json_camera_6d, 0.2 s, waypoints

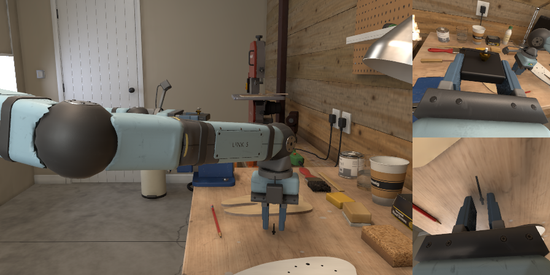R 143 178 744, 1 98 19, 98 3 -20, 21. L -25 -45 971, 98 3 -20, -20 19 -96, 55. Camera 341, -1 -98 -19
{"right": {"position": [0.143, 0.178, 0.744], "rotation": [0.203, -0.186, 0.961, 0.979, 0.031, -0.201], "gripper": 0.021}, "left": {"position": [-0.025, -0.045, 0.971], "rotation": [-0.009, -0.982, -0.188, -0.203, 0.186, -0.961], "gripper": 0.055}}

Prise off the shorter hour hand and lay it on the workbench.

{"right": {"position": [0.137, 0.133, 0.745], "rotation": [0.203, -0.185, 0.962, 0.979, 0.031, -0.201], "gripper": 0.021}, "left": {"position": [-0.026, -0.046, 0.971], "rotation": [-0.009, -0.982, -0.188, -0.201, 0.186, -0.962], "gripper": 0.045}}
